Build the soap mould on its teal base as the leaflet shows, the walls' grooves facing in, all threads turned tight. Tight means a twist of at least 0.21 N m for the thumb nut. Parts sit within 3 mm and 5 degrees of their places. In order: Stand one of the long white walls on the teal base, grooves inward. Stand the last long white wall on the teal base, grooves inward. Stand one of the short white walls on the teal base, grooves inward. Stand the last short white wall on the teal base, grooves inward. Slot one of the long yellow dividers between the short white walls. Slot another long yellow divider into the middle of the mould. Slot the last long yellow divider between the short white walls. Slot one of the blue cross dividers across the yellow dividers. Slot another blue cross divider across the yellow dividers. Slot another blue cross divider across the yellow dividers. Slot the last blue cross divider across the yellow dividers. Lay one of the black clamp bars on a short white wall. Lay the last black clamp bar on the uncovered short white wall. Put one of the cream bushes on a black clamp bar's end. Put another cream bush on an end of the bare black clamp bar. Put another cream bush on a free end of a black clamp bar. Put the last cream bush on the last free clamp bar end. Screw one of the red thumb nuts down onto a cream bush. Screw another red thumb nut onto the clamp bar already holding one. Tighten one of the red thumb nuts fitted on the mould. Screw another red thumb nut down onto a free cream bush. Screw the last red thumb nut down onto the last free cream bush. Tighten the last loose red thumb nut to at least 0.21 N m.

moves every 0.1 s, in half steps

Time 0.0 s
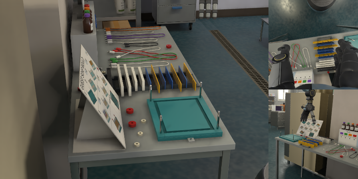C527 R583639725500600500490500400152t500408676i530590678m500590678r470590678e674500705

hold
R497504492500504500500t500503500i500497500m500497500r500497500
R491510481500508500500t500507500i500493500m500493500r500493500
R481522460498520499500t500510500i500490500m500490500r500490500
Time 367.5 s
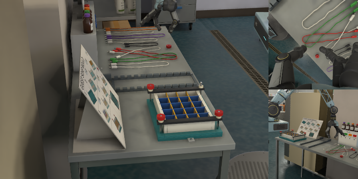C527 R537676774496600502412495547042t500466676i530624657m500531678r470624657e591518715

R521504616499446502500
R523504621502444501500
R523518621502442501500
R520540618502440501500
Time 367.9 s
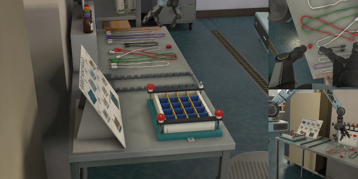C527 R542678798495600500401495509042t500466676i530624657m500531678r470624657e596523735

R518572603500446500500
R513600581500458500500e489576594
R509612553501474503500e480580577
R503606526501488503500e476572555
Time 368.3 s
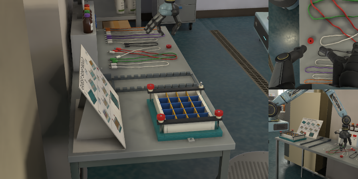C527 R544698813495600498402495482042t500466676i530624657m500531678r470624657e594537755

R501586512e480556537
R501562503e485540524
R500538500
hold
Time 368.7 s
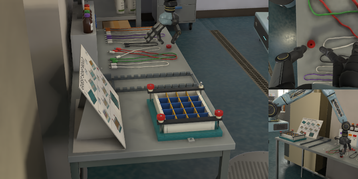C527 R545709814495600498402495482042t500466676i530624657m500531678r470624657e591547761

hold
hold
hold
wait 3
R501500498
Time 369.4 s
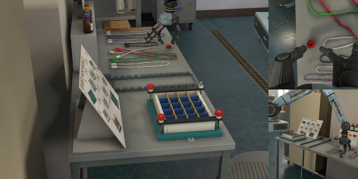C527 R544709814495600498402494482042t500466676i530624657m500531678r470624657e591547761

hold
hold
hold
R504502497
R508506493
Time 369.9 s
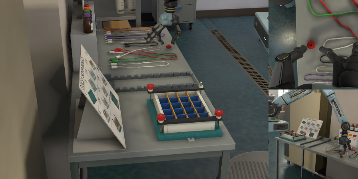C527 R545710813495600498402494482042t500466676i530624657m500531678r470624657e591547760

R511506490503500499500
R511508492
R506512492
R504518497
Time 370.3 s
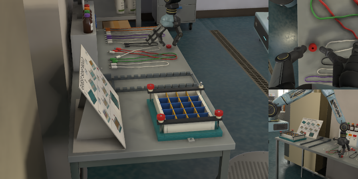C527 R547712811495600500402495482042t500466676i530624657m500531678r470624657e591547760

R500516500
R500512500
hold
hold
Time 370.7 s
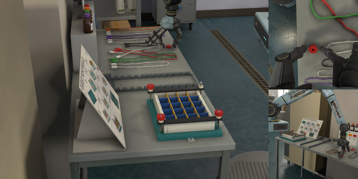C527 R547714811495600500402495482042t500466676i530624657m500531678r470624657e590548761

hold
Rt500502500m500498500
Rt500505500m500495500
Rt500505500m500495500
Rt500505500m500495500
Rt500505500m500495500
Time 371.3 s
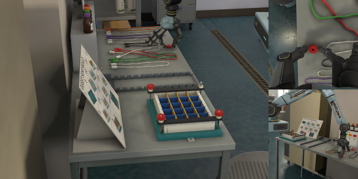C527 R547714811495600500402495482033t500470676i530624657m500527678r470624657e590548761

Rt500505500m500495500
Rt500505500m500495500
Rt500503499i500499501m500495498r500499501
Rt500508497i500494505m500486495r500495505
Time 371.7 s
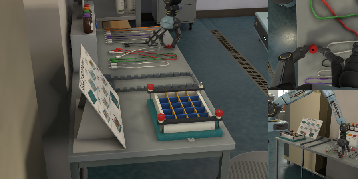C527 R547714811495600500402495482028t500473676i530624657m500524678r470624657e590548761

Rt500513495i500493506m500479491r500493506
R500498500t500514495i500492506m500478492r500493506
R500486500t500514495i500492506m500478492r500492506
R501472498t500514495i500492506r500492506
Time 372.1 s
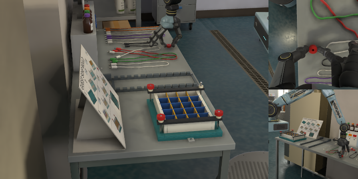C527 R547713811495600500402495482025t500474676i530616664m500523678r470617664e590548761

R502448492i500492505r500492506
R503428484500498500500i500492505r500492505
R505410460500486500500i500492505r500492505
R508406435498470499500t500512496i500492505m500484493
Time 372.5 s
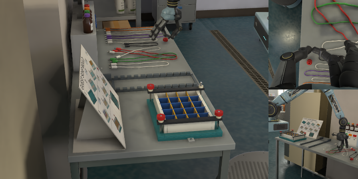C527 R547700808495600500402495479000t500484672i530606670m500505672r470606671e595537755

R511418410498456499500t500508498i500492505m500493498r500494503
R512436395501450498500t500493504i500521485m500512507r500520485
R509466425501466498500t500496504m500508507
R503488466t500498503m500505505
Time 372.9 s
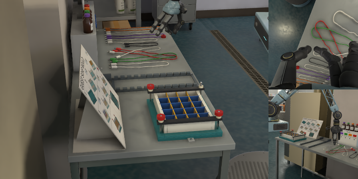C527 R549686790495600499413495451008t500482675i530621660m500513678r470621660e602524744

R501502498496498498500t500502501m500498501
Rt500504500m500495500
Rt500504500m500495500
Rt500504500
